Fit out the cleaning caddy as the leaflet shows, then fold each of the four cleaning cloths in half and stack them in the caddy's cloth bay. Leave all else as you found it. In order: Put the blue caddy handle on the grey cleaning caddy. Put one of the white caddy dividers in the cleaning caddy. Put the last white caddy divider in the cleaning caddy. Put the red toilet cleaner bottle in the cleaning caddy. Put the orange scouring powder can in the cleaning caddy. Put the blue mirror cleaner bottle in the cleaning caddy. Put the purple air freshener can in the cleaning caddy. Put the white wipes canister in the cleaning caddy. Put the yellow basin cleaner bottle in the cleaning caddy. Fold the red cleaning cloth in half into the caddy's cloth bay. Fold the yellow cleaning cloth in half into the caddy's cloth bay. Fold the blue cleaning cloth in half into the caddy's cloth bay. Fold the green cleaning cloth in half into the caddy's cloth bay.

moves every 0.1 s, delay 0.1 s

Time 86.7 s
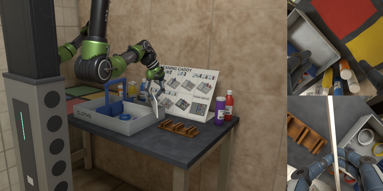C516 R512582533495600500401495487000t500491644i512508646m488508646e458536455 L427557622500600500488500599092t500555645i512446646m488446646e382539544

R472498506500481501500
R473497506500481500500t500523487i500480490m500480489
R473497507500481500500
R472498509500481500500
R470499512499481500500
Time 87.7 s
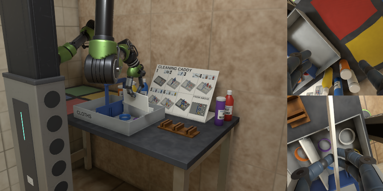C516 R488581542497600493422493438000t500491644i512508646m488508646e466535449 L427557622500600500488500599092t500555645i512446646m488446646e382539544

R469501516497482500500
R474503514498485500500
R480507510498488500500
R488510506
R493513502
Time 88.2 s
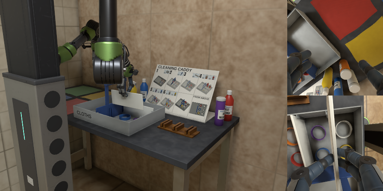C516 R477584548499599489438491422000t500491644i512508646m488508646e471537455 L427557622500600500488500599092t500555645i512446646m488446646e382539544

R497510499
R499506499501500500500
hold
hold
hold
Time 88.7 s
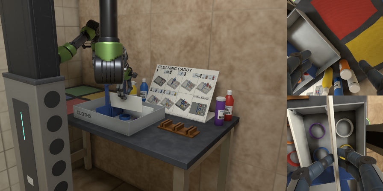C516 R477586548499599489439491422000t500491644i512508646m488508646e471537454 L427557622500600500488500599092t500555645i512446646m488446646e382539544

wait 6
R499499499499500500500
R499499499499499501500
R499500500498499501500
R499500500498499502500
R499500500497499502500
R499501500
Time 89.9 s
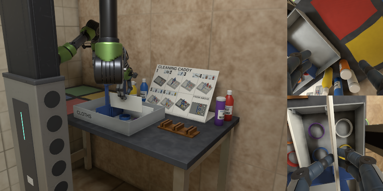C516 R476587548498599487439488421000t500491644i512508646m488508646e471537456 L427557622500600500488500599092t500555645i512446646m488446646e382539544

R499502500498500501500
R499504500
R499505499
R499506499
R498506500
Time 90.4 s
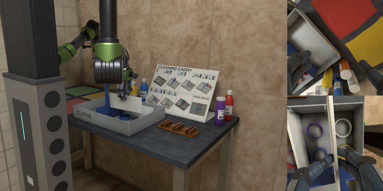C516 R476588548497599485440486422000t500491644i512508646m488508646e471537457 L427557622500600500488500599092t500555645i512446646m488446646e382539544

R497505501
R497503501
R498502500
R498501500
hold
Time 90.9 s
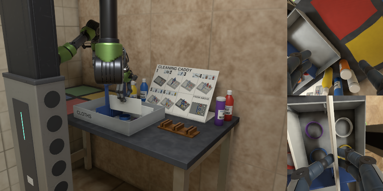C516 R476590549497599484440486422000t500491644i512508646m488508646e471537457 L427557622500600500488500599092t500555645i512446646m488446646e382539544

hold
hold
hold
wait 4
R499499500500500501500
R499500500
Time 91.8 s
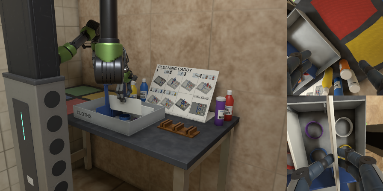C516 R476590549497599485440486422000t500491644i512508646m488508646e471537457 L427557622500600500488500599092t500555645i512446646m488446646e382539544

R499501500
R499503499501499501500
R500504499t500522488i500479489m500479488
R500505499501500501500
R499505499501500501500
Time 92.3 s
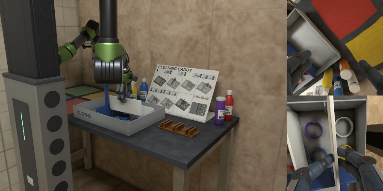C516 R476591549496599485440485421000t500491644i512508646m488508646e471537457 L427557622500600500488500599092t500555645i512446646m488446646e382539544

R499504499
R499504499501500502500
R500504499
R500505499
R500505499501500501500
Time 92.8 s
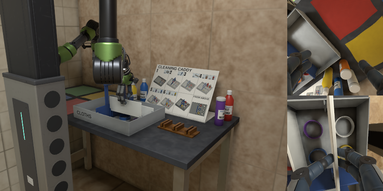C516 R476593548493599486441485421000t500491644i512508646m488508646e470537456 L427557622500600500488500599092t500555645i512446646m488446646e382539544

R499504499
R500503499501500501500
R500503499
R500502499501500501500
hold
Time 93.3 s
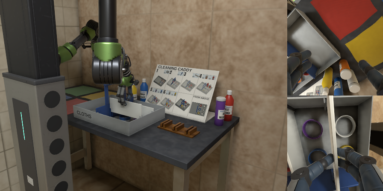C516 R476595548492599487441485421000t500491644i512508646m488508646e470537455 L427557622500600500488500599092t500555645i512446646m488446646e382539544

R499500499
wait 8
R499500499
R499501499
R499503499
R500505499
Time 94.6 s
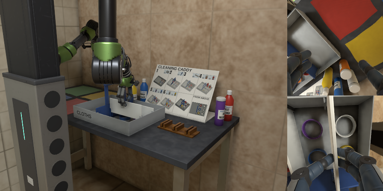C516 R476596548492599487441485421000t500491644i512508646m488508646e470537455 L427557622500600500488500599092t500555645i512446646m488446646e382539544

R500506499
R500507498
R500506498501500500500
R500506498
R500506499
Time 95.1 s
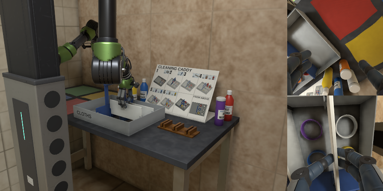C516 R477599548492599488441485421000t500491644i512508646m488508646e470537454 L427557622500600500488500599092t500555645i512446646m488446646e382539544

R500507499
R500507499
R500507499
R500506499
R500506499
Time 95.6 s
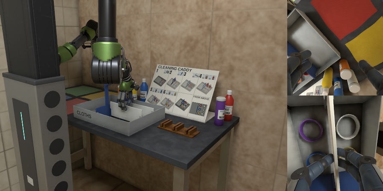C516 R477602548492599488441486421000t500491644i512508646m488508646e470537455 L427557622500600500488500599092t500555645i512446646m488446646e382539544

R500506499
R499507499
R499507499
R499507499
R500506499
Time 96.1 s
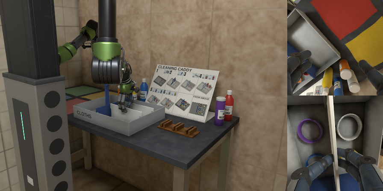C516 R477605548492599488441486421000t500491644i512508646m488508646e470537455 L427557622500600500488500599092t500555645i512446646m488446646e382539544

R500506499
R500506499
R499506499
R499507499
R499508499
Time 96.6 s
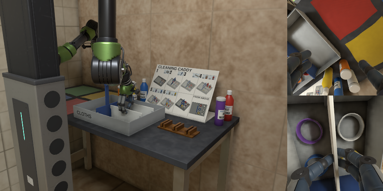C516 R477606548492599488441486421000t500491644i512508646m488508646e470537455 L427557622500600500488500599092t500555645i512446646m488446646e382539544

R500500500
R500499499t500524486i500480490m500481490
hold
R499500499
hold
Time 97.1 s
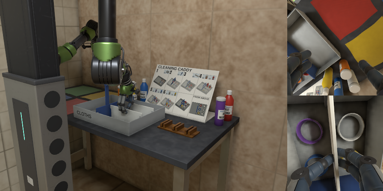C516 R477606548492599488441486421000t500492644i512508646m488508646e470537455 L427557622500600500488500599092t500555645i512446646m488446646e382539544

hold
Rt500521489i500483492m500483492
Rt500509496i500493497m500493497
Rt500499500i500501500m500501500
Rt500498500i500502500m500502500
Rt500497500i500502500m500502500
